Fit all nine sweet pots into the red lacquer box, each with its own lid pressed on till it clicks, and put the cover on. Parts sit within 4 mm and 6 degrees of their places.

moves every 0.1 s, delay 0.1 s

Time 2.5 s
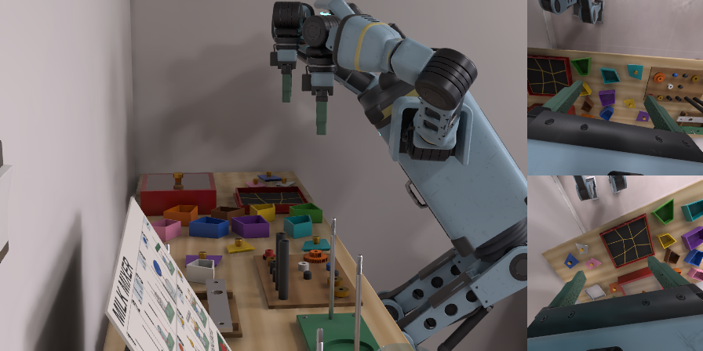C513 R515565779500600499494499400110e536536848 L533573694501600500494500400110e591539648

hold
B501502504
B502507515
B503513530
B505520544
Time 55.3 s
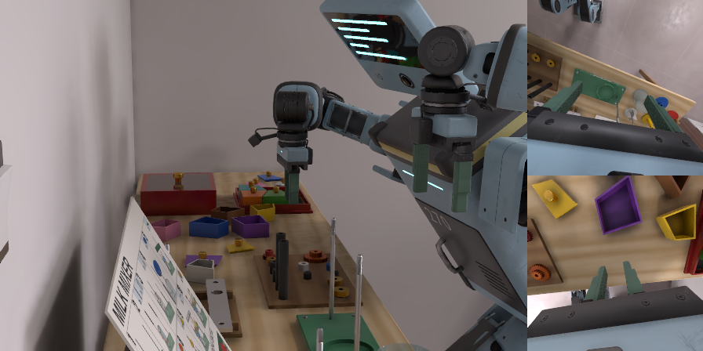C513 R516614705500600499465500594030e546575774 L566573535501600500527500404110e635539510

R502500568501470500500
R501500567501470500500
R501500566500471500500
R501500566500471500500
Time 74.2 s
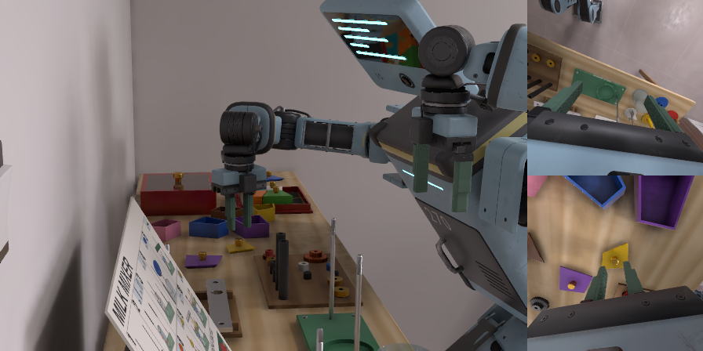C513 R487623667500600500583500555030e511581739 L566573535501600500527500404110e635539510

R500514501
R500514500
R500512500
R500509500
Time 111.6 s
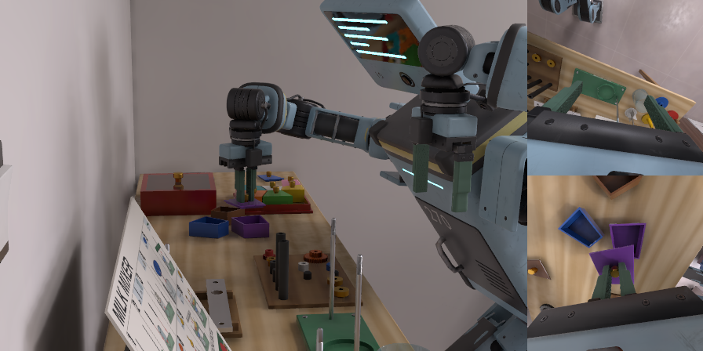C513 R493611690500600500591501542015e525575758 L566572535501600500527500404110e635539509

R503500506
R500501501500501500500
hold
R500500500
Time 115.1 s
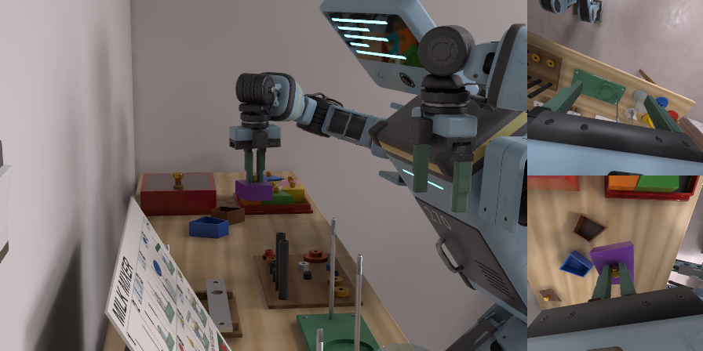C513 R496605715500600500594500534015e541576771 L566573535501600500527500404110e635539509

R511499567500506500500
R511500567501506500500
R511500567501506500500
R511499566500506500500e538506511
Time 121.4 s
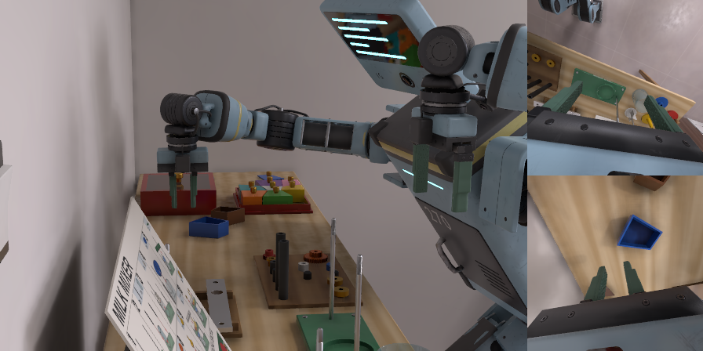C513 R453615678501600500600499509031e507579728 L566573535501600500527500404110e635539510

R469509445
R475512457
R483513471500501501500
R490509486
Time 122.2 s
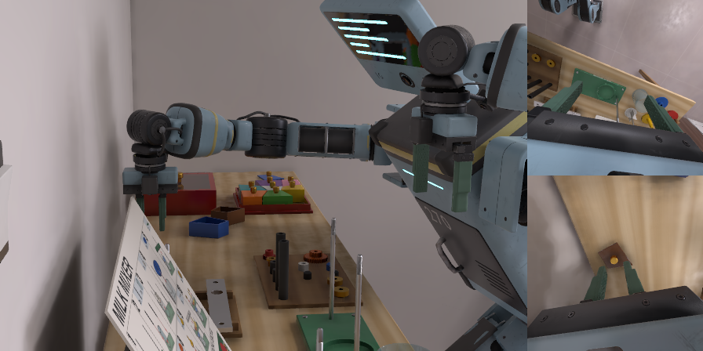C513 R442620657500600500600500508031e502578702 L566573535501600500527500404110e635539509

hold
hold
R499506500
R499512501
R499514501
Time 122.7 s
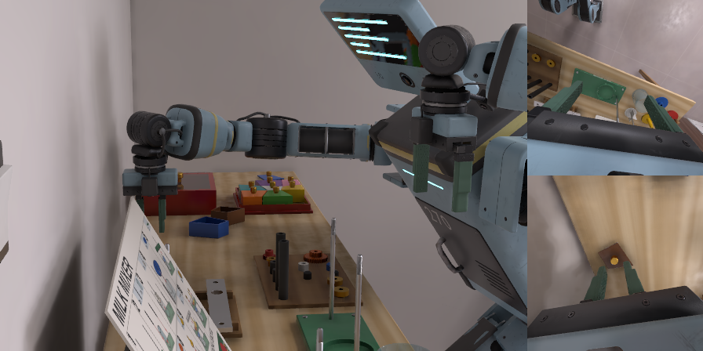C513 R442623657500600500600500508031e502580702 L566573535501600500527500404110e635539509

R499513501
R499514500
R500515500
R500512500
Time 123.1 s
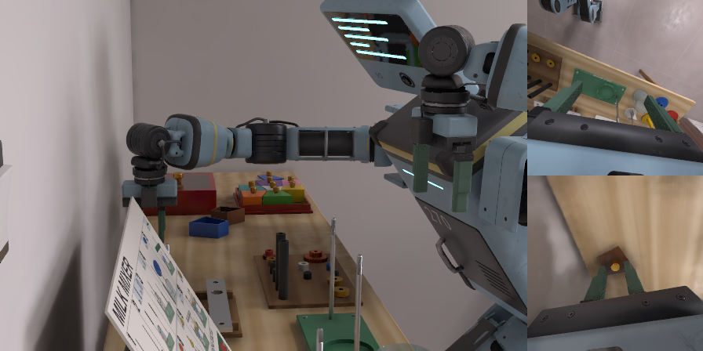C513 R441629657500600500600500508031e502583703 L566573535501600500527500404110e635539509

R500509500
R500506500
R500504500
R500502500
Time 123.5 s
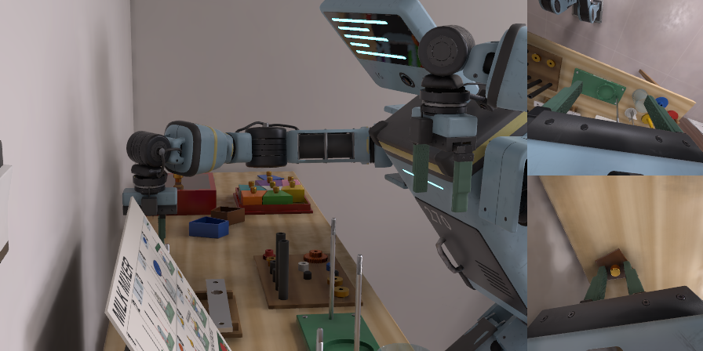C513 R441632657500600500600500508031e502584703 L566573535501600500527500404110e635539509

hold
R500500500499500500469
hold
hold
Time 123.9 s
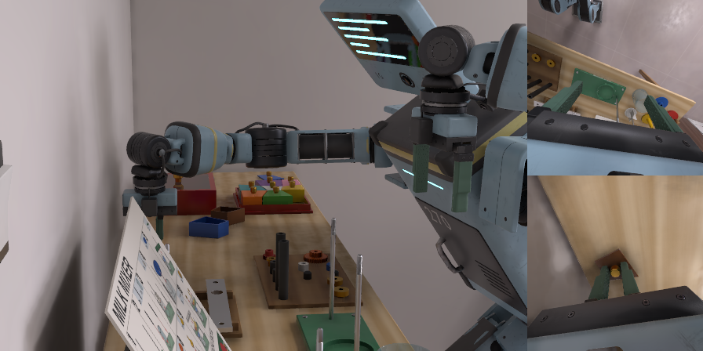C513 R441632657500600500600500508015e502584703 L566573535501600500527500404110e635539509

hold
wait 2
R501496501
R502489503500499500500
R509476512500495500500
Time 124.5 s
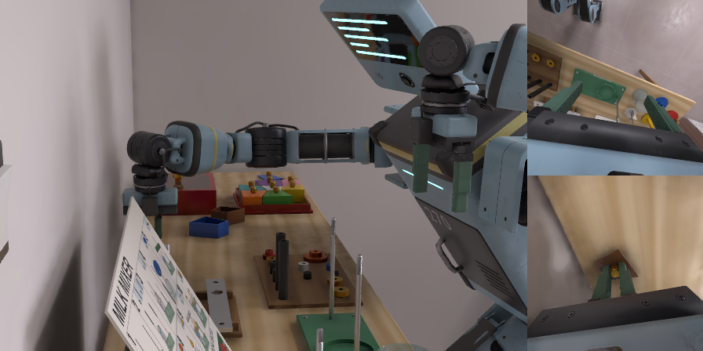C513 R442628658500600500600500509015e502583704 L566573535501600500527500404110e635539509

R517466523500491500500
R527462536500486500500
R535464546500481500500
R540476553501479500500e523487564
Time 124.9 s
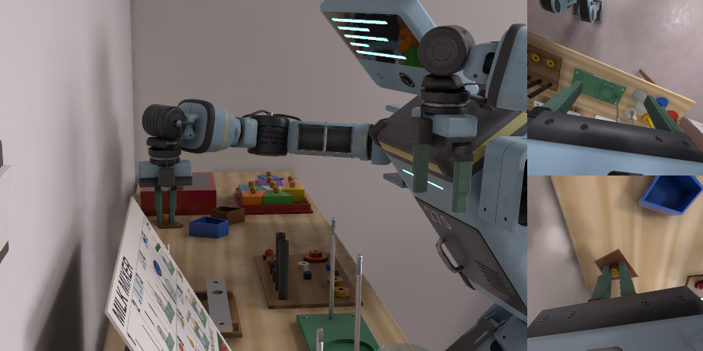C513 R452615672499600500596501528015e505579724 L566573535501600500527500404110e635539509

R542488555500478499500e530490565
R543497555500478498500
R542501554500478498500
R540499552500479499500
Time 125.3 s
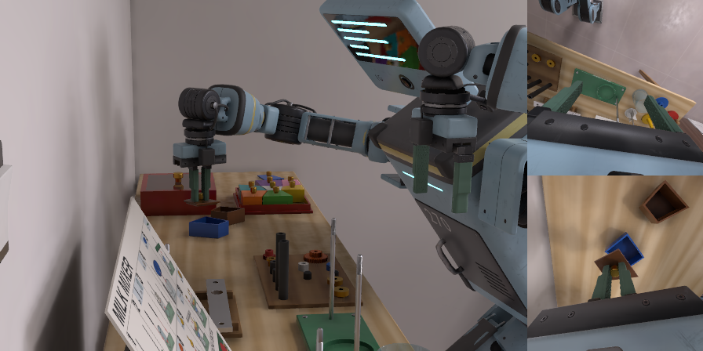C513 R471612699500600500580501560015e519577751 L566572535500600500527500404110e635539510

R538500549500480500500
R529500538500484500500
R519501525500490499500
R509501512501495499500
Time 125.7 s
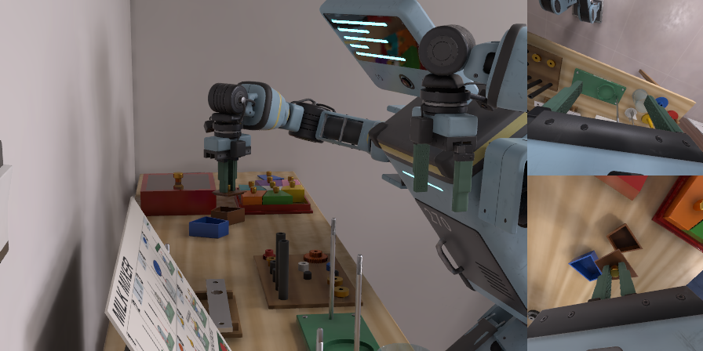C513 R481612713500600499566501575015e532579765 L566572535501600500527500404110e635539510

R503500504
R501500501
hold
hold
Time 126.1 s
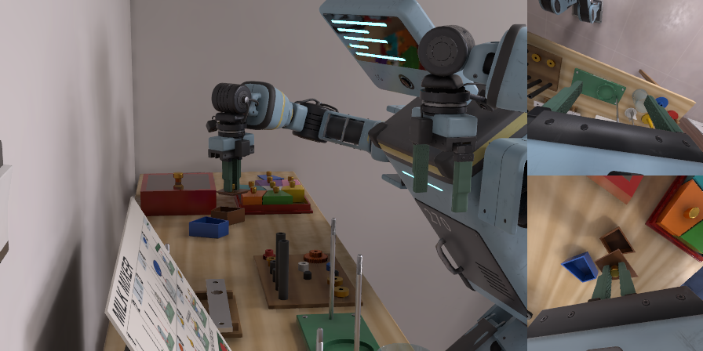C513 R482612714500600500566500575015e533579766 L566573535501600500527500404110e635539510

hold
hold
R498505503
R496510506
R494515511499499500500
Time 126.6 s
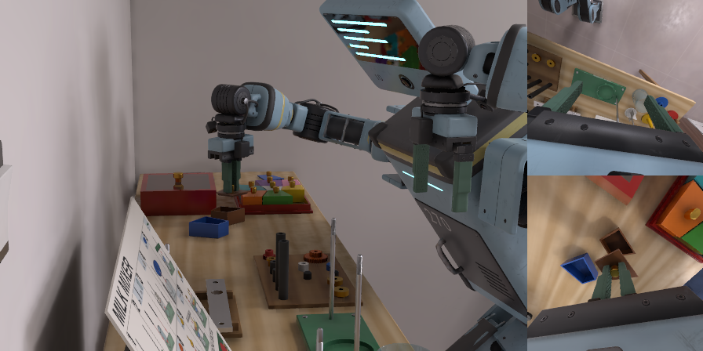C513 R481615716500600500565500576015e534580766 L566573535501600500527500404110e635539510

R493518515
R494516513e506500504
R496513508
R498510504
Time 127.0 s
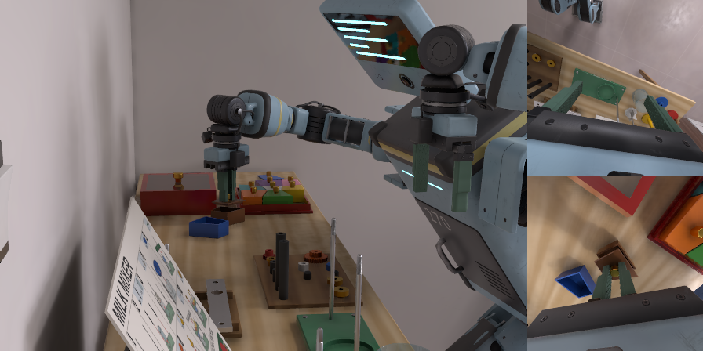C513 R478620720500600499565501576015e536580768 L566572535501600500527500404110e635539510

R499509502
R500507500
R500506500
R500507500
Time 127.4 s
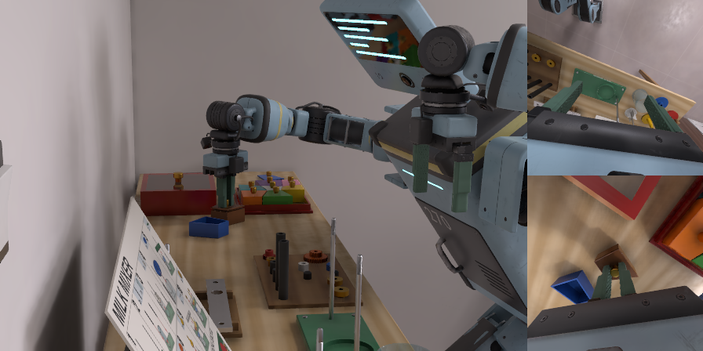C513 R478624720500600500565501576015e537581769 L566573535501600500527500404110e635539509

R500508500
R500510500
R500514500
R500516500
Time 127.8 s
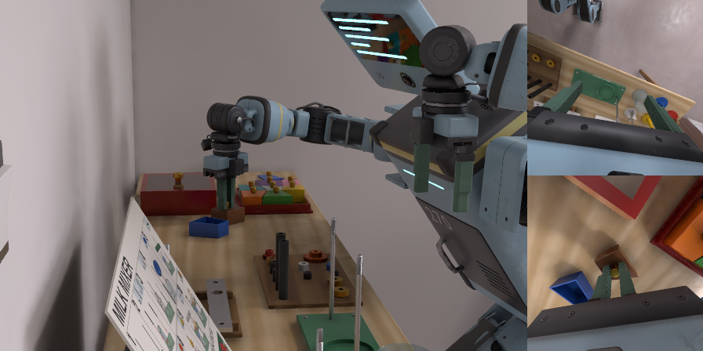C513 R478624720499600500565501576015e537582769 L566572535500600500527500404110e635539509

R500518500
hold
hold
R500511500
R500504500
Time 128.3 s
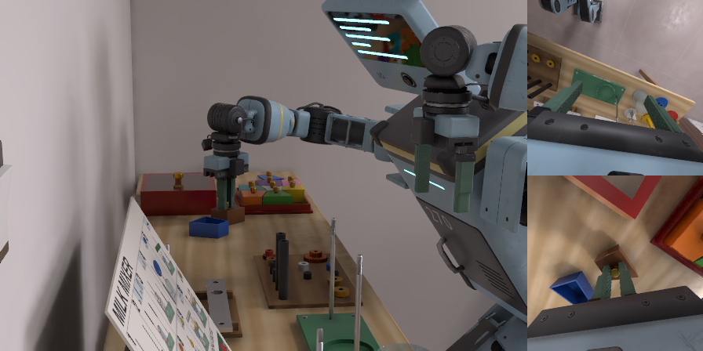C513 R478624720499600500565501576015e537582769 L566573535500600500527500404110e635539509

R500497500
R501489500
R501474502500501500500
R501463507500503500500
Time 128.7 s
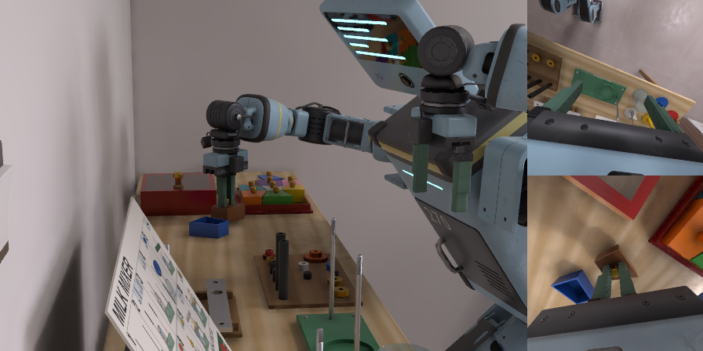C513 R478617721500600499566501575015e536581768 L566572535501600500527500404110e635539510

R504460521500510500500
R508464536500518500500
R513476552500526500500
R515489563501531499500
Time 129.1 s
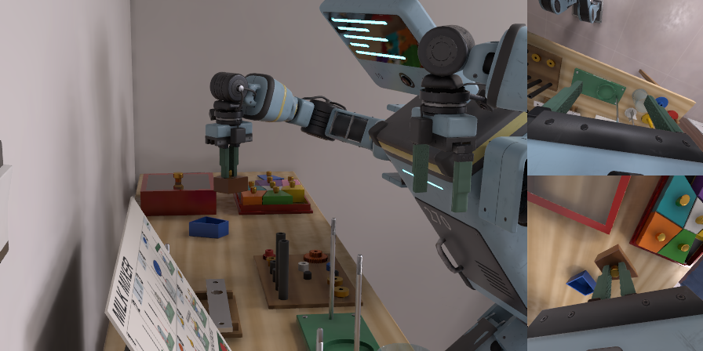C513 R481605735500600499582501557015e543578772 L566573535501600500527500404110e635539510

R515497567501533500500
R516500567500533500500
R516501566500532500500
R515502562501530500500
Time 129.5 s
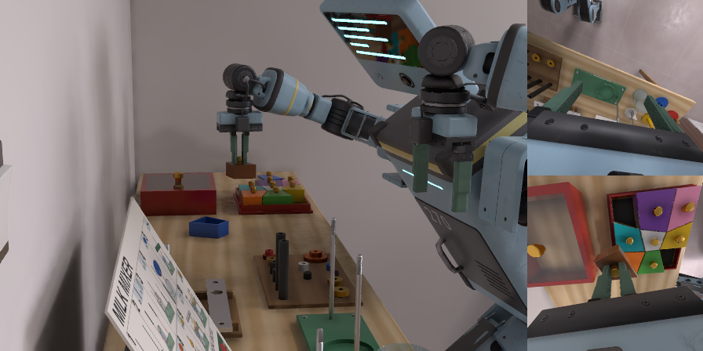C513 R488604768500600499600500506015e557579779 L566572535501600500527500404110e635539509

R511505549501524500500
R507506534500517500500
R504504518500509500500
R501502506
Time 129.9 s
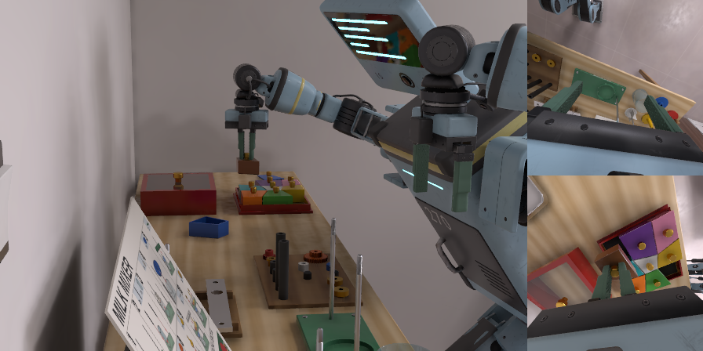C513 R490606780500600499599500484015e562579781 L566572535501600500527500404110e635539509

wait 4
R500499500
hold
hold
R500500500
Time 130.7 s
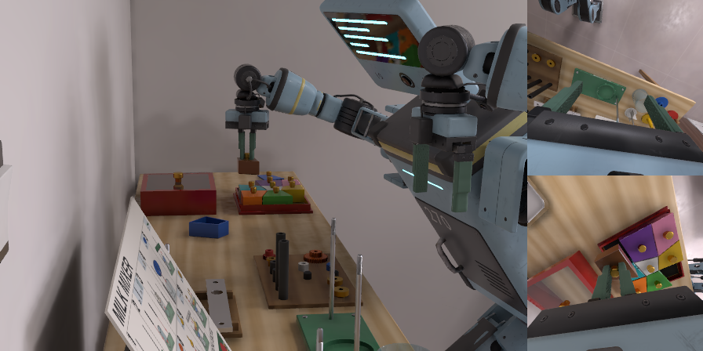C513 R490606781500600500599500484015e562579781 L566573535501600500527500404110e635539510

R500501500
R501505500
R501509499
R501511499
R501511499
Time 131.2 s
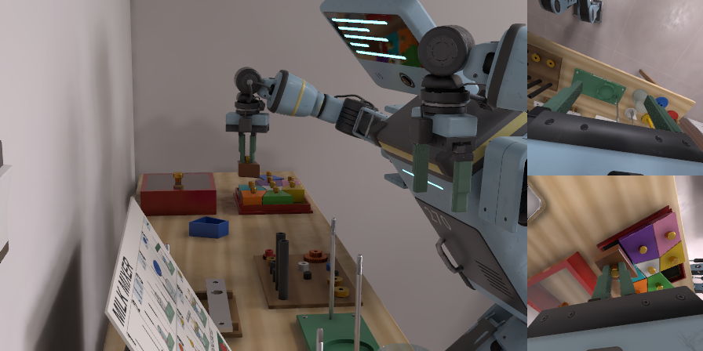C513 R491610781500600500599500484015e564579781 L566573535501600500527500404110e635539510

R500510500
R500508500
R500507500
R500508500
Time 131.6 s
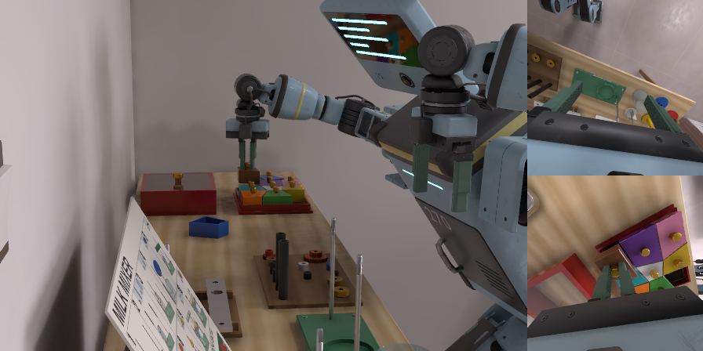C513 R491613780500600500599500484015e565579782 L566573535501600500527500404110e635539510

R500509500e500504500 Le499500500
R501510500
R500509500
R500509500
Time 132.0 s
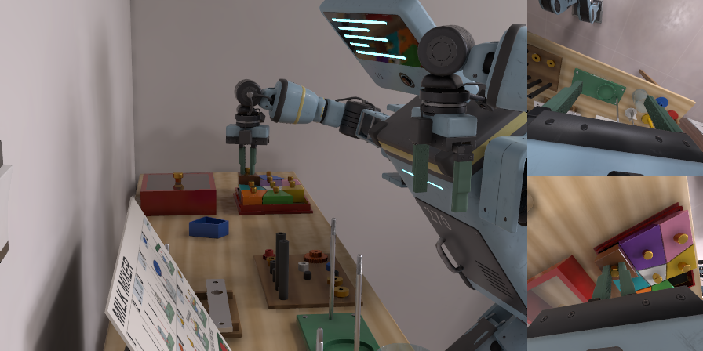C513 R491618781500600500599500484015e566580782 L566573535501600500527500404110e635539509

R500509499
R500509500
R500507500
R500506500
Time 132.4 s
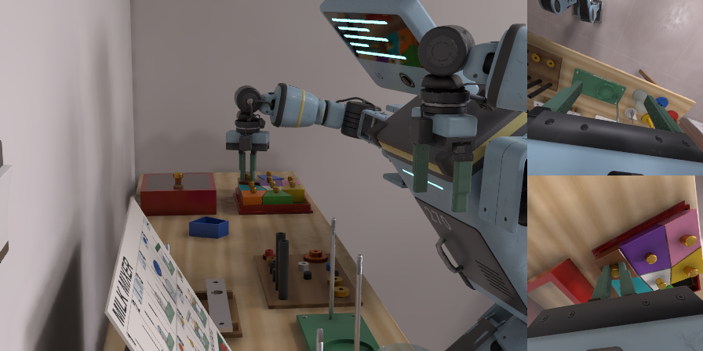C513 R491621780500600500599500484015e566580782 L566573535501600500527500404110e635539509

R500504500
R500503500
hold
hold
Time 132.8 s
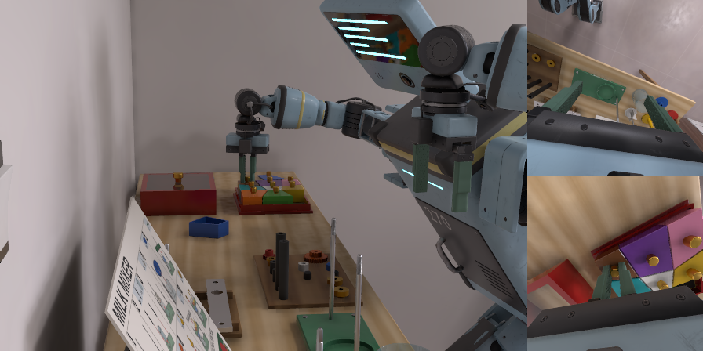C513 R491623780499600500599501484015e566580782 L566573535501600500527500404110e635539509

R500500500500500499500
R500500500500500499510
R500500500500500500507
hold
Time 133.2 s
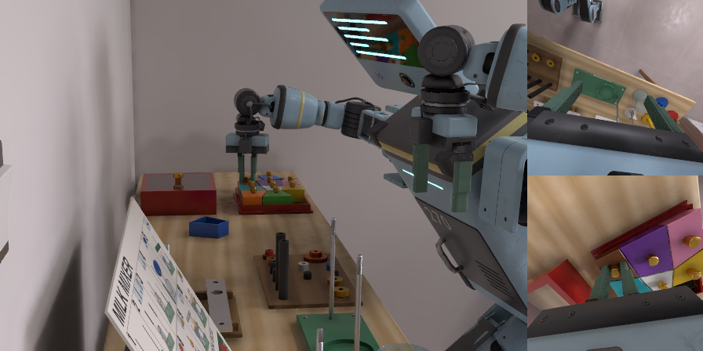C513 R491622780500600500599500484022e566580782 L566573535501600500527500404110e635539509

hold
hold
R500497500
R500492500500500500509
R501485503500501500500
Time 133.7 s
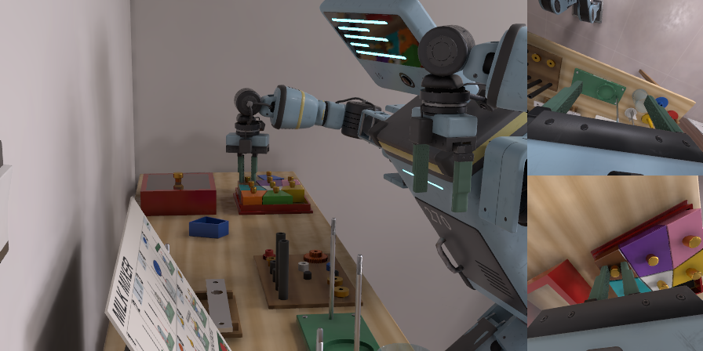C513 R491621780500600500599500484022e566580782 L566573535501600500527500404110e635539509

R503480508500502500500
R507484520500504500500
R512492534500507500500
R518498548500511500500
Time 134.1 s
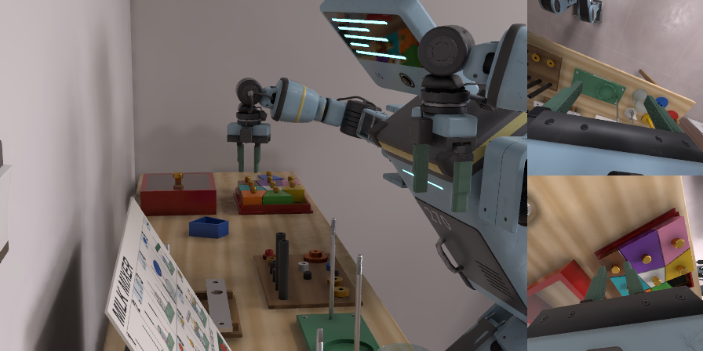C513 R493615789500600500598500478031e567579782 L566573535501600500527500404110e635539509

R521500557500513500500
R522500561501514500500e502502502
R522501560501514500500
R519503553500512500500
